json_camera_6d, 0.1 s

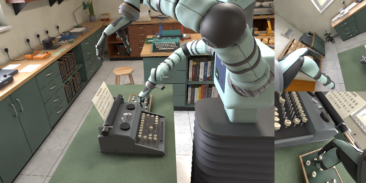R 44 84 1328, 7 89 46, -92 23 -32, 11, tips 13 22 104, 13 56 106, 6 37 62. L -70 -121 685, 7 89 46, 92 -24 32, 81, tips 13 10 103, 18 -89 104, 3 -90 105. Base. Camera 746, -7 -89 -46
{"right": {"position": [0.044, 0.084, 1.328], "rotation": [0.386, 0.399, -0.832, -0.920, 0.232, -0.315], "gripper": 0.011, "thumb": [0.013, 0.022, 0.104], "index": [0.013, 0.056, 0.106], "middle": [0.006, 0.037, 0.062]}, "left": {"position": [-0.070, -0.121, 0.685], "rotation": [-0.392, -0.398, 0.830, 0.918, -0.237, 0.319], "gripper": 0.081, "thumb": [0.013, 0.010, 0.103], "index": [0.018, -0.089, 0.104], "middle": [0.003, -0.090, 0.105]}, "base": [0.000, 0.000, 0.000]}

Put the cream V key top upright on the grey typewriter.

{"right": {"position": [0.029, 0.093, 1.344], "rotation": [0.436, 0.388, -0.812, -0.898, 0.251, -0.362], "gripper": 0.012, "thumb": [0.013, 0.022, 0.104], "index": [0.013, 0.055, 0.106], "middle": [0.006, 0.036, 0.062]}, "left": {"position": [-0.070, -0.121, 0.685], "rotation": [-0.392, -0.398, 0.830, 0.917, -0.238, 0.319], "gripper": 0.081, "thumb": [0.013, 0.010, 0.103], "index": [0.018, -0.089, 0.104], "middle": [0.003, -0.090, 0.105]}, "base": [0.000, 0.000, 0.000]}
